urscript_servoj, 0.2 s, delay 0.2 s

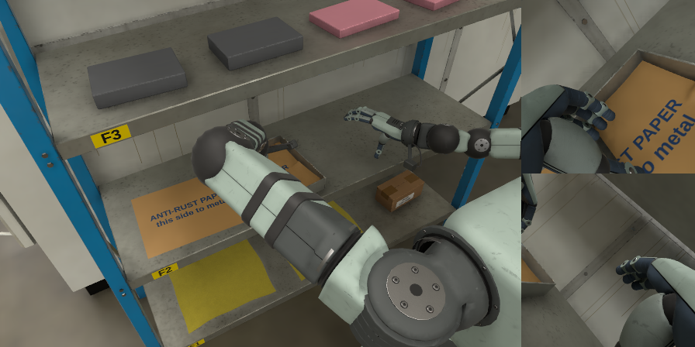R joints 38 56 116 112 -9 23 -117, 564 -138 664, 58 33 -74, 68 30 67, 81, tips 12 -24 95, 18 102 96, 3 103 97, -10 104 94. L joints 103 21 44 76 19 4 -31, 646 104 616, 0 -23 -97, -99 14 -4, 52, tips 12 -7 106, 18 -72 105, 3 -72 106, -11 -69 104. Torso joints 478. Camera -69 429 1336, 66 -29 -69, -46 -89 -6
servoj([0.6659, 0.9854, 2.0294, 1.9630, -0.1609, 0.3978, -2.0340]) # right
rq_move(0) # right
set_thumb([0.012, -0.024, 0.095]) # right
set_index([0.018, 0.102, 0.096]) # right
set_middle([0.003, 0.103, 0.097]) # right
set_ring([-0.010, 0.104, 0.094]) # right
servoj([1.8025, 0.3653, 0.7736, 1.3311, 0.3301, 0.0683, -0.5382]) # left
rq_move(89) # left
set_thumb([0.012, -0.007, 0.106]) # left
set_index([0.018, -0.072, 0.105]) # left
set_middle([0.003, -0.072, 0.106]) # left
set_ring([-0.011, -0.069, 0.104]) # left
set_torso([0.478])

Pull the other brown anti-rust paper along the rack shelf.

servoj([0.6649, 0.9841, 2.0283, 1.9601, -0.1622, 0.3964, -2.0353]) # right
set_thumb([0.013, -0.024, 0.096]) # right
servoj([1.9277, 0.6055, 0.7036, 1.7086, 0.1666, 0.4311, -0.7208]) # left
rq_move(0) # left
set_thumb([0.012, 0.031, 0.089]) # left
set_index([0.018, -0.110, 0.089]) # left
set_middle([0.003, -0.110, 0.091]) # left
set_ring([-0.010, -0.111, 0.088]) # left
